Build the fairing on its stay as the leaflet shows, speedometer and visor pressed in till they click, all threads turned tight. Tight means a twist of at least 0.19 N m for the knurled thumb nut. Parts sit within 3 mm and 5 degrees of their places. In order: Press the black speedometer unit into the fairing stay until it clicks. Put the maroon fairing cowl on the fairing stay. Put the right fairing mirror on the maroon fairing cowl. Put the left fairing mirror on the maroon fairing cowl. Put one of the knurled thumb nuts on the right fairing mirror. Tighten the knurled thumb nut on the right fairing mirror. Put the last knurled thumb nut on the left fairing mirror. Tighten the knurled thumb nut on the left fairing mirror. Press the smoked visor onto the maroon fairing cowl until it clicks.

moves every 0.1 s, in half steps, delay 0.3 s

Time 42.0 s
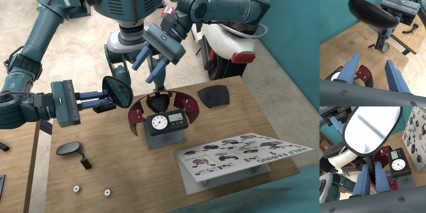C561 R467592309586530541532530410011e385605345 L486585322439557444429493570050e582577388

R555478500522498499500 L506514503490490499500
R533486498513498500500 L504512503493494499500
R513496500
hold
hold
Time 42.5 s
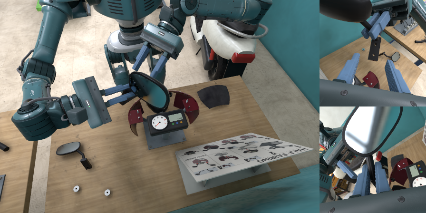C561 R485583309585517551535554423011e399602338 L488586323448550431421502561050e583578390

hold
hold
L494504492
L486508483
L478516471500498500500
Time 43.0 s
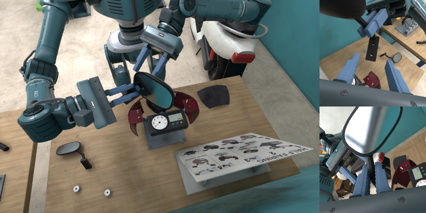C561 R486582309584517551535555424011e400602338 L488586323449550430420503561050e583578390

L474520464
R500498500 L472524461
L474524464
L478520471
L484514479
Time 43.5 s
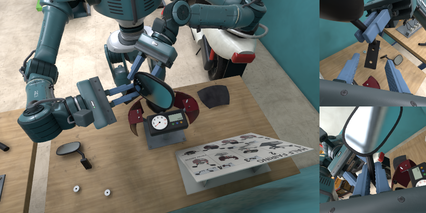C561 R486582309584517551535555424011e400602338 L483590315449550430420503560050e577581384

L492508489
hold
hold
hold
hold
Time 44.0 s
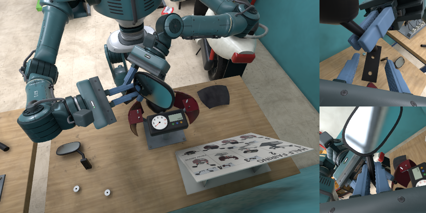C561 R486582309584517551535555424011e400602338 L479594310449550430420503560050e573583381

L500500500500500500460
L500500500500500500460
L500500500500500500460
L500500500500500500461
hold
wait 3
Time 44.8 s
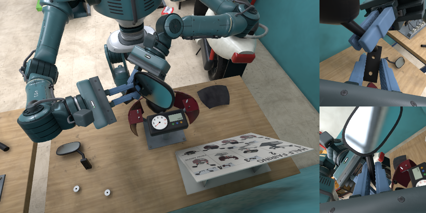C561 R486582309584517551535555424011e400602338 L479594310449550430420503560025e573583381

R500500500500500500523
hold
hold
L500498500500500500500
hold
hold
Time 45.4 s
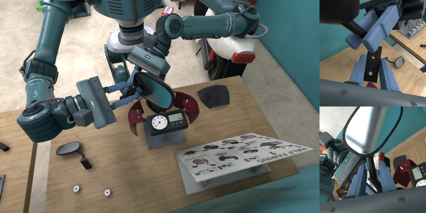C561 R486582309584517551535555424033e400602338 L479594310449550430420503560025e573583381

R493498495
R480496488
R460490476 L503498501
R442484463497502499500 L504498500500498500500
R448468467493502499500 L524496503504490498500e510488506
R478452485484504500500 L554496507507476496500e521478514
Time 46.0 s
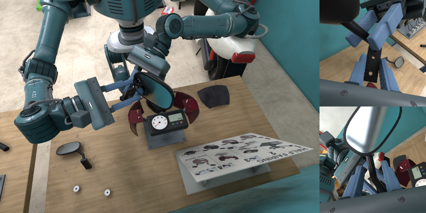C561 R483582307584517551535555424034e399601338 L479594310449550430420502560025e573583381

R504448503478506498500 L576504514510468493500e524484519
R513458511474508498500 L577520517512464493500e522496520
R507472510474508498500 L569534519515464494500
R505482509474508498500 L564548522515464494500
R505486509477508499500 L562554523513464495500
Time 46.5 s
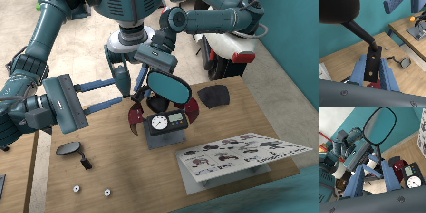C561 R476572303586522546533545417034e396595336 L491594312463556425411502545025e578580385

R506488511477508499500 L561558524514464497500
R505490509475506500500 L557560526515464499500
R503492510475506500500 L555566530515464499500
R501492511475508500500 L553570531515464499500e504520512
R499494512475508500500 L549576533513464500500
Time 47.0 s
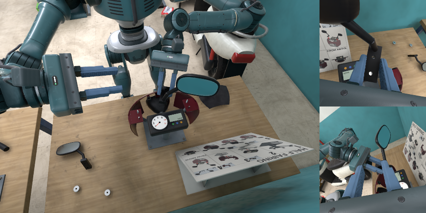C561 R477567305589530533527524407034e391594337 L508607318490566426401500514025e581585389

R499494510478506501500 L540580533512468501500
R498494508482504501500 L530582530510474501500
R498494508487504500500 L520574521507482501500
L510558510504492500500
L505534504
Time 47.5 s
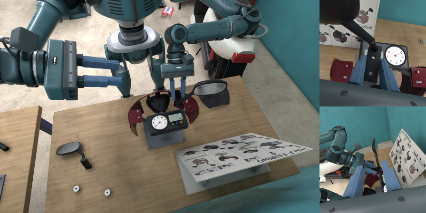C561 R477566308591537520521503402034e387593339 L520627326511575435402500483025e582593393

L503514501
hold
hold
R500500500
L504500500
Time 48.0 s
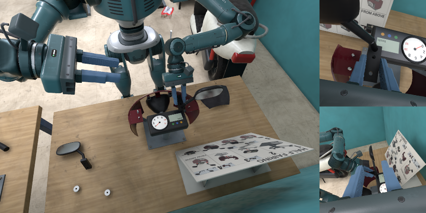C561 R477565308591537517519499402034e386593339 L522638328514577438403500477025e582597395

L515502503
L528504505499500498500
L538506507500500496500e522488524
L540510506
L532510505
L521514505
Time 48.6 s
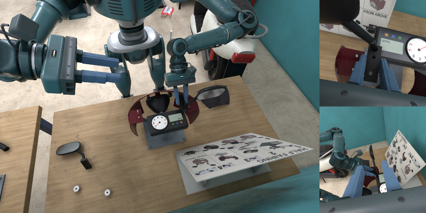C561 R477565308591537518519499402034e386593339 L526639329515577438403500477025e586596399

L510518501
L503520501
L500522500
L500530500
L501536502
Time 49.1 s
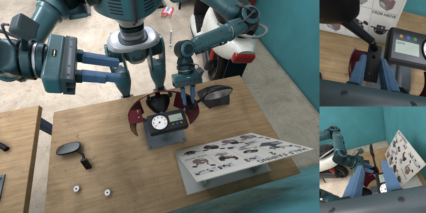C561 R477565309591537518519499402034e386593339 L532642330516576437403501477025e588596403

L501538502
L501538502
hold
hold
hold
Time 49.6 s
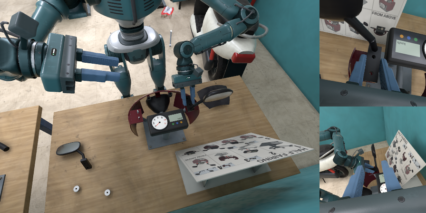C561 R477565309591537517519499402034e386593339 L533643330517575437403502477026e588597403

L498512501
L498508501
L500506500
hold
L499506503
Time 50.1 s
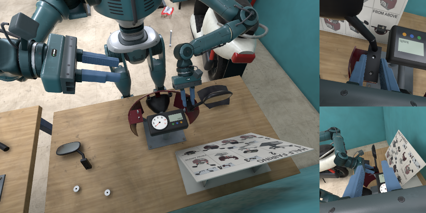C561 R477565309591537518519499402034e386593339 L533645330517575436403502477025e588598403

L497506504
L495506503
L495506498
L496506497
L498506496
L501506497
L503506501
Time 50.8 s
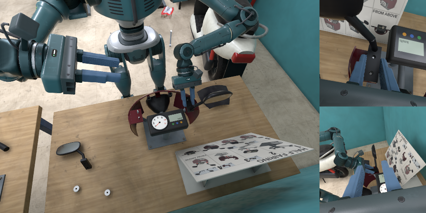C561 R477565309591537518519499402034e386593339 L533645330517575436403502477025e588598403

L502506504
L500506504
L498506505
L494506506
L492506502
L493506499
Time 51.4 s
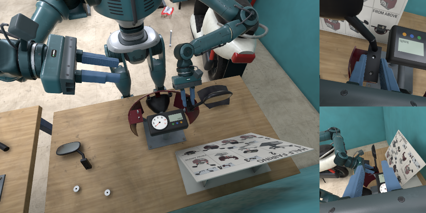C561 R477565308591537518519499402034e386593339 L533645330516575436403501477025e588598404

L494506497
L495506496
L497506495
L498508496
L499512498
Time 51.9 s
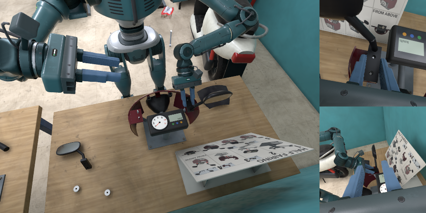C561 R477565309591537518519499402034e386593339 L533645330517576437403502477025e588598403

L498516501
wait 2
L498504501
L498490501e501488493
L496476500e501482490
L488460499e499480485
L470454496
L449460493496500502500
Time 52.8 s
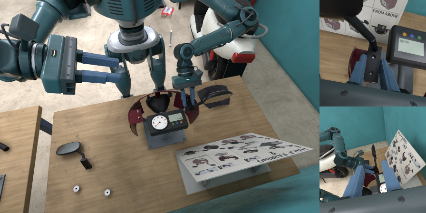C561 R477565308591537518519499402034e386593339 L533645330516576437403502477025e588597403

L451492493
L463496490501500502500
L479496495
hold
hold
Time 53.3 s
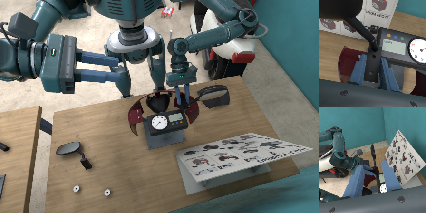C561 R477565308591537518519499402034e386593339 L524638329515577438403501477025e583597395

hold
L511502503496500500500
L522506507492500498500
L533508507491500496500
L538510507489502497500
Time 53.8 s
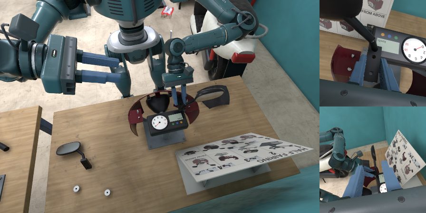C561 R477565308591537518519499402034e386593339 L523638328515577437403500477025e583597395

L537512505489502497500
L531514506491500496500
L518514504
L507518501
L500520500e500502500
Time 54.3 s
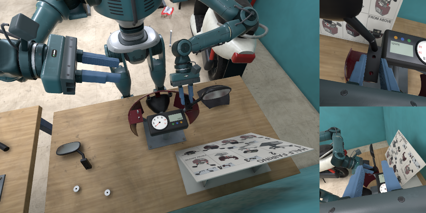C561 R477565308591537518519499402034e386593339 L532641330516570431403501477025e588598404

L500520500
L498516501500500500500
L498514501
hold
hold
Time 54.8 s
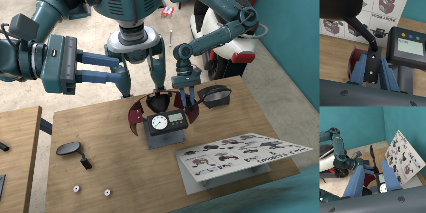C561 R477565308591537518519499402034e386593339 L533646330517570430403501477025e588599405

hold
L498506501502500499511
hold
hold
hold
L501500506501500502500
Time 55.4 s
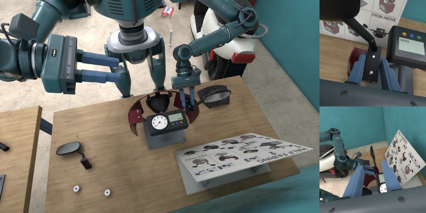C561 R477565309591537518519499402034e386593339 L532646330517569430403501477036e588599405

L499492514
L494472523
L492448532
L494444531
L496456522
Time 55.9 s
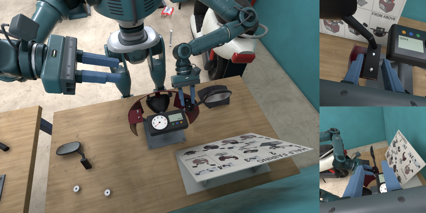C561 R477565308591537518519499402034e386593339 L532644333517569430403500477036e589599406

L498474513
L498488505
hold
L500500500
hold
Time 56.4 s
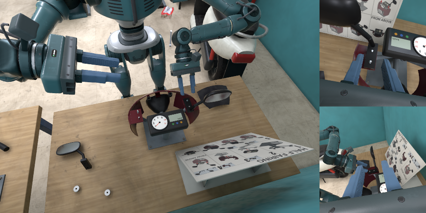C561 R477565308591537518519499402034e386593339 L531634338517570430403500477036e590596407

R494508497
R485520492499504503500
R469542485496512505500
R453566480490518507500
R440584478489522508500
R435592480487524509500e430532560
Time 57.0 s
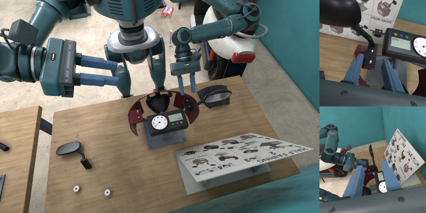C561 R474569307591539514516498401034e382595341 L531634338517570430403500477036e590596407

R434596483488524511500
R437596484489524513500
R437596484489524513500 L500500500
R436596487491526512500
R435598489491526514500
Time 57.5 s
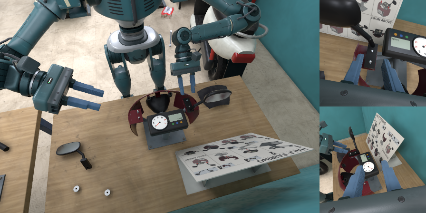C561 R458593302587548490495488401034e364602357 L531634338517570430403500477036e590595407

R435596489491524514500
R436596491492524515500
R436596491492526515500
R435596494492526515500
R435598494494526514500
